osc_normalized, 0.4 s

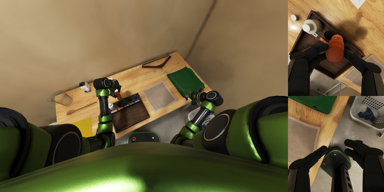R 391 -402 204, 16 -13 -98, -61 -79 0, 36, tips 0 -27 145, 12 26 146, -12 26 146. L 485 209 213, -4 2 -100, 84 -54 -4, 30, tips 0 23 144, 12 -24 146, -12 -24 146. Base. Camera 95 -3 942, 44 -2 -90, -4 -100 0

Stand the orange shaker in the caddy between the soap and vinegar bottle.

[-0.001, 0.002, 0.001, 0.000, 0.000, 0.000, 0.42, 0.000, 0.000, 0.000, 0.000, 0.000, 0.000, 0.000, 0.000, 0.000, -0.116, 0.057, -0.335, 0.010, -0.007, 0.143, 0.76, 0.000, 0.000, 0.000, 0.000, 0.000, 0.000, 0.000, 0.000, 0.000, 0.000, 0.000, 0.000]
